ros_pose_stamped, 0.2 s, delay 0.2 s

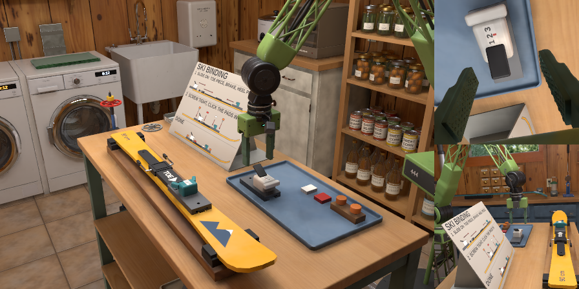R 726 -39 969, 1 0 -100, 96 30 1, 68. Base. Camera 1059 976 1487, -19 -90 -40, -98 22 -2
pose: {position: {x: 0.7259, y: -0.0385, z: 0.9689}, orientation: {x: 0.593, y: 0.805, z: 0.001, w: 0.003}}
gripper: {position: 0.0685}
base: {forward: 0.0000, left: 0.0000, turn_left: 0.000}

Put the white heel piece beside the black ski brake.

pose: {position: {x: 0.7093, y: -0.0314, z: 0.9597}, orientation: {x: 0.593, y: 0.805, z: 0.000, w: 0.001}}
base: {forward: 0.0000, left: -0.0001, turn_left: 0.000}
